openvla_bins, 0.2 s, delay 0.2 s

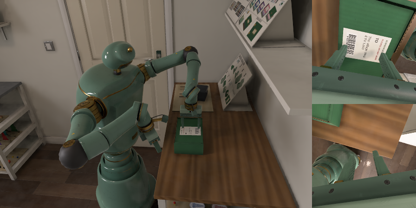R 4 190 1003, 34 76 56, 34 45 -83, 40. L 191 119 1227, 7 86 51, -98 -2 18, 74. Base. Camera 845, -7 -86 -51

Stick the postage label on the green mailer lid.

128 128 128 128 128 128 93 140 100 149 128 121 125 196 128 128 128
